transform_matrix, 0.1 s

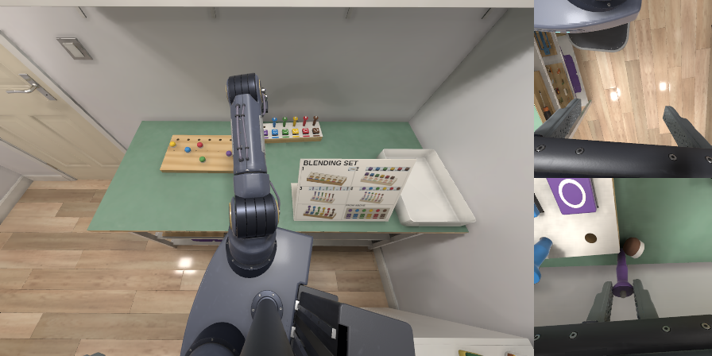R 252 -845 892, 15 -45 -88, 95 32 0, 26. L 278 208 1109, 0 0 -100, 0 100 0, 110. Base. Head -75 60. Camera -11 -67 1588, 13 -48 -87, -97 -26 0
right matrix: -0.285 0.947 0.148 0.252 0.835 0.321 -0.447 -0.845 -0.471 -0.004 -0.882 0.892; gripper: 0.026
left matrix: -1.000 0.000 -0.002 0.278 0.000 1.000 0.000 0.208 0.002 0.000 -1.000 1.109; gripper: 0.110
base: 0.000 0.000 0.000
head: -1.309 1.045

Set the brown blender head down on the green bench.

right matrix: -0.285 0.947 0.148 0.266 0.835 0.321 -0.447 -0.838 -0.471 -0.004 -0.882 0.892; gripper: 0.016
left matrix: -1.000 0.000 -0.001 0.278 0.000 1.000 -0.001 0.208 0.001 -0.001 -1.000 1.109
